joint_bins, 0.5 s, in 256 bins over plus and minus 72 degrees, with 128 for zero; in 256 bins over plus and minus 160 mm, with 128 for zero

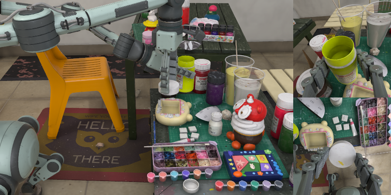R joints 96 -2 -89 28 -88 96 51, 727 -28 185, 0 0 -100, -36 -93 0, 59. L joints 75 23 -83 82 16 -80 86, 794 138 144, 81 32 -49, 37 -93 0, 60. Torso joints 22. Camera 658 -894 631, 0 87 -50, 100 -1 -1

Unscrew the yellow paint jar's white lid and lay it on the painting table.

114 130 124 130 124 113 227 110 127 115 127 101 125 127 135 112 128
